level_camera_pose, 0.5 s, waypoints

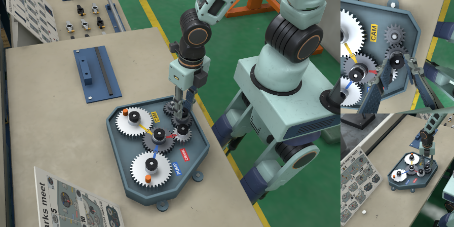R 90 727 653, 0 100 0, 71 -1 70, 31. Base. Camera 828, 5 75 65, 100 -7 0
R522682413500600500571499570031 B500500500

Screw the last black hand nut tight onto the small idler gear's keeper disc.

R522682413500600500571499570046
